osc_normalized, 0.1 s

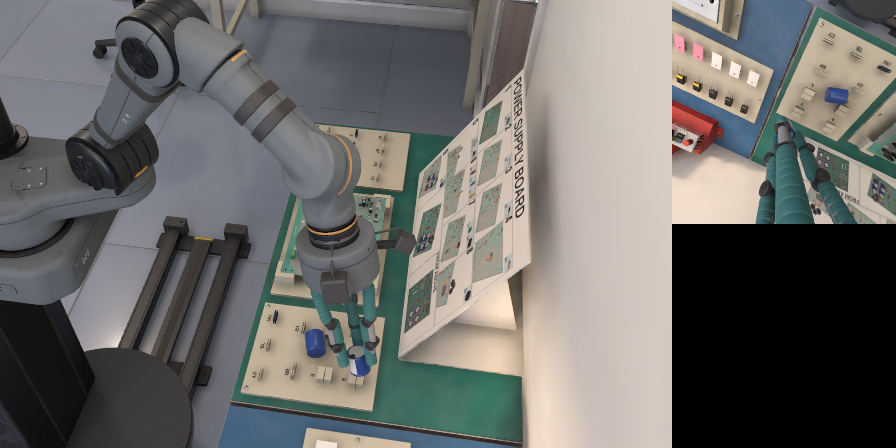R 600 -135 909, 19 -20 -96, -89 38 -26, 29. Base. Camera 656 -700 1775, -10 67 -73, 99 15 0

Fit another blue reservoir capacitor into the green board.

[-0.041, 0.084, 0.005, -0.003, 0.029, 0.094, 0.61, 0.000, 0.000, 0.000]
